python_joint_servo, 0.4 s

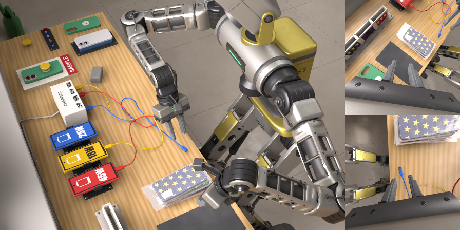R joints 79 29 -90 121 -96 71 -13, 308 8 816, -9 33 -94, 97 24 -1, 32. L joints 7 68 17 119 97 -98 150, 364 332 924, 23 -41 -88, -87 -50 0, 32. Torso joints 310. Base. Camera 676 941 1965, -24 -64 -73, -92 38 -3
right.servo_j([1.386, 0.507, -1.570, 2.109, -1.673, 1.236, -0.225])
right.gripper.move(0.032)
left.servo_j([0.125, 1.185, 0.303, 2.072, 1.695, -1.711, 2.610])
left.gripper.move(0.032)
torso.move(0.310)
base.move(0.000, 0.000, 0.000)

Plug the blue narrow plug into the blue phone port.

right.servo_j([1.328, 0.455, -1.621, 2.052, -1.722, 1.203, -0.328])
left.servo_j([0.124, 1.185, 0.304, 2.071, 1.695, -1.711, 2.609])
